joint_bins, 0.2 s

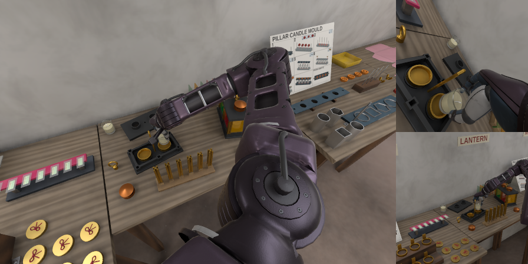R joints 94 77 -122 121 33 -57 75, 443 -334 81, -1 -14 -99, 99 -17 1, 26, tips 12 12 104, 13 63 105, 5 38 53, -9 35 47, -18 35 42. Torso joints 670. Base. Head -56 50. Camera 94 -66 587, 37 -53 -76, -82 -57 0

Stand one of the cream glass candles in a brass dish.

125 127 131 129 127 126 129 33 128 128 128 128 128 128 128 128 128 128 128 128 128 128 128 127 128 128 128 128 128
